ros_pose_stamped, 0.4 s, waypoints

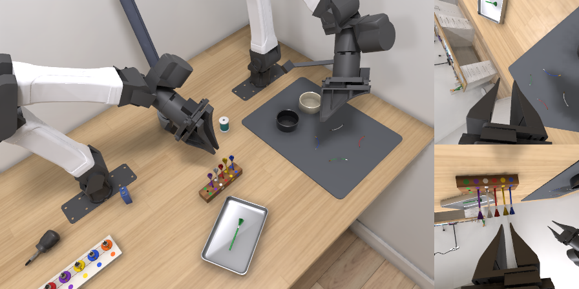R 231 -37 113, 83 28 -48, -32 95 -2, 14. L 365 194 152, 48 -52 -71, -37 62 -70, 26. Camera 630 -301 761, -49 35 -80, 65 75 -8
right_pose: {position: {x: 0.2310, y: -0.0365, z: 0.1134}, orientation: {x: -0.145, y: 0.848, z: 0.077, w: 0.504}}
right_gripper: {position: 0.0137}
left_pose: {position: {x: 0.3653, y: 0.1937, z: 0.1522}, orientation: {x: -0.271, y: 0.884, z: -0.343, w: 0.166}}
left_gripper: {position: 0.0264}

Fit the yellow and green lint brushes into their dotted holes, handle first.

right_gripper: {position: 0.0136}
left_pose: {position: {x: 0.3922, y: 0.1273, z: 0.1433}, orientation: {x: -0.063, y: 0.934, z: -0.293, w: 0.193}}
